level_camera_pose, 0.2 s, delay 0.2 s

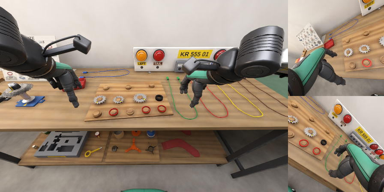R 170 250 273, 0 100 0, -8 0 100, 60, tips 15 9 125, 24 85 126, 6 85 125, -10 40 66, -22 39 60. L -239 218 258, -1 100 2, 42 2 -91, 91, tips 15 7 124, 24 -97 127, 6 -101 125, -10 -40 66, -22 -39 59. Base. Head 0 33. Camera 1274, 0 67 74, 100 0 0
R542562318500600500492500600060t500500500i500500500m500500500r500500500l500500500 L440555315499600502542502409091t500500500i500500500m500500500r500500500l500500500 B500500500 E500500

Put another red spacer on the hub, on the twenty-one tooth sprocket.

R527577326500600501492499600060i500501500 L440555315499600502541502409091i500496498r500499500
